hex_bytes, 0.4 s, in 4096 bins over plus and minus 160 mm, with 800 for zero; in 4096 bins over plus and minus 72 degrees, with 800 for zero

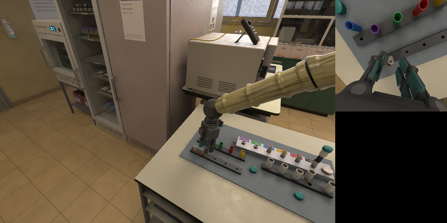R 197 593 557, 1 100 1, 29 0 -96, 36. Base. Camera 672, 0 56 83, 100 0 0

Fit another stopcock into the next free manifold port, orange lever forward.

7FA7FE8D98017FF7EDACB800800800
